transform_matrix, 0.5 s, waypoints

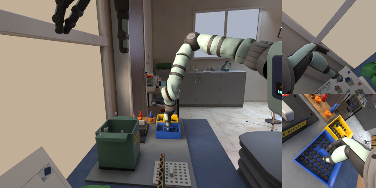R 425 -342 40, 0 28 -96, -1 -96 -28, 12, tips 13 29 105, 20 52 105, 5 54 105. L 537 240 445, 34 0 -94, -94 0 -34, 81, tips 13 10 103, 18 -89 104, 3 -90 105. Base. Camera 426 501 413, 15 -96 -22, -99 -15 -4
right matrix: 1.000 -0.007 -0.001 0.425 -0.007 -0.961 0.276 -0.342 -0.003 -0.276 -0.961 0.040; gripper: 0.012; thumb: 0.013 0.029 0.105; index: 0.020 0.052 0.105; middle: 0.005 0.054 0.105
left matrix: -0.001 -0.941 0.339 0.537 -1.000 0.001 0.000 0.240 -0.001 -0.339 -0.941 0.445; gripper: 0.081; thumb: 0.013 0.010 0.103; index: 0.018 -0.089 0.104; middle: 0.003 -0.090 0.105
base: 0.000 0.000 0.000

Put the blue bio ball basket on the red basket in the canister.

right matrix: 1.000 -0.004 -0.003 0.425 -0.003 -0.961 0.276 -0.341 -0.004 -0.276 -0.961 0.075; gripper: 0.000; thumb: 0.015 0.044 0.099; index: 0.019 0.045 0.103; middle: 0.005 0.046 0.102
left matrix: -0.001 -0.941 0.340 0.538 -1.000 0.001 0.001 0.240 -0.001 -0.340 -0.941 0.444
